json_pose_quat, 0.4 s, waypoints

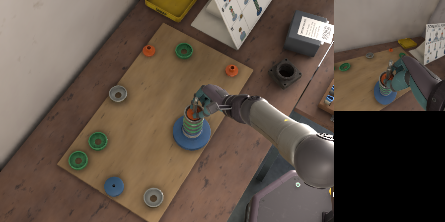R 543 -102 182, 45 21 -87, 42 -91 0, 5, tips 16 31 124, 16 59 126, 7 45 62, -10 43 56, -22 42 51. Camera 515 514 1500, 7 -41 -91, -98 -20 1
{"arm": {"position": [0.543, -0.102, 0.182], "rotation": [0.054, -0.943, -0.209, -0.253], "gripper": 0.005, "thumb": [0.016, 0.031, 0.124], "index": [0.016, 0.059, 0.126], "middle": [0.007, 0.045, 0.062], "ring": [-0.010, 0.043, 0.056], "little": [-0.022, 0.042, 0.051]}}

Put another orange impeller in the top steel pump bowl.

{"arm": {"position": [0.544, -0.101, 0.179], "gripper": 0.004, "thumb": [0.016, 0.030, 0.124], "index": [0.016, 0.060, 0.126], "middle": [0.006, 0.045, 0.063], "ring": [-0.010, 0.044, 0.055], "little": [-0.021, 0.041, 0.051]}}
